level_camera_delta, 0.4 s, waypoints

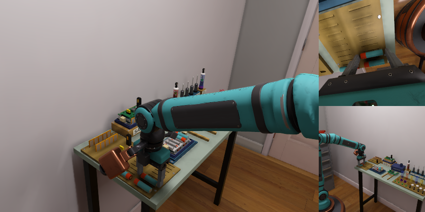R 1 540 570, 0 100 0, 79 0 -62, 74. Camera 1348, 3 45 90, 100 -6 0

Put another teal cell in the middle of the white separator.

R500501500500499500485
